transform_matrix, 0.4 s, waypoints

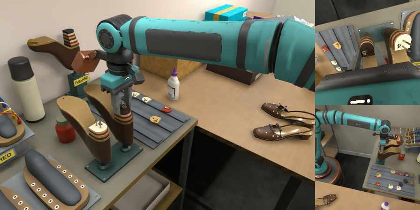R 794 -153 184, 0 0 -100, 26 96 0, 38. Base. Camera 489 389 622, 27 -77 -57, -93 -35 3
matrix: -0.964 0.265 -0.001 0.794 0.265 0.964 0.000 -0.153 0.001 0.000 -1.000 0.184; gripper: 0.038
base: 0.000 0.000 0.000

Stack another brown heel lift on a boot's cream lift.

matrix: -0.963 0.271 0.000 0.794 0.271 0.963 0.000 -0.154 0.000 0.000 -1.000 0.191; gripper: 0.051
